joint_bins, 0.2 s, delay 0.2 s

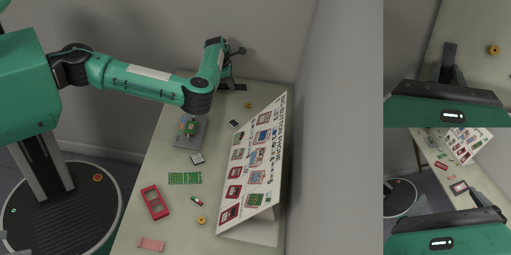R joints 68 28 -39 94 -74 89 -65, 593 -57 297, -12 79 -61, 83 42 37, 110. L joints 86 43 106 99 118 77 -89, 110 837 17, 19 32 -93, 86 -50 0, 32. Torso joints 558. Base. Camera 1100 133 1126, -58 30 -76, 46 89 0

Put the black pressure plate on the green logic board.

128 128 128 128 128 128 128 255 129 128 126 129 127 129 128 51 128 128 128 128
